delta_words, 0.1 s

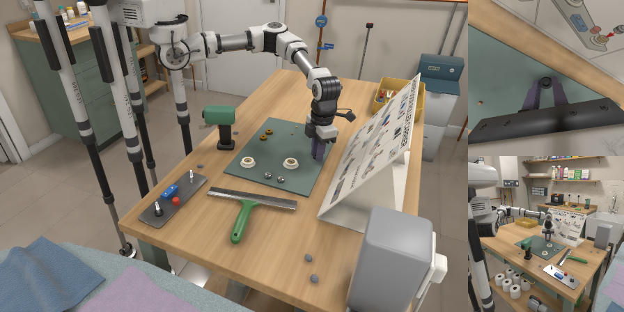R 245 606 846, 0 100 0, 26 0 -97, 23. Base. Camera 628, -2 58 81, 100 3 0

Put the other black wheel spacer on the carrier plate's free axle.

R up 4 close 23 B500500500
